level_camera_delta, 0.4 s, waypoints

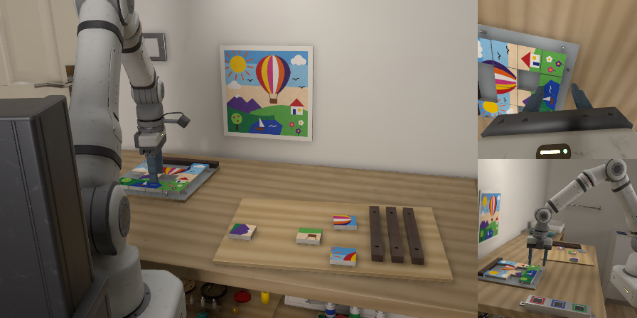R -238 500 1281, 0 100 0, -7 0 -100, 55. Base. Camera 561, -1 34 94, 100 4 0

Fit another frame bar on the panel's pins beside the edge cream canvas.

R647494420499453500500
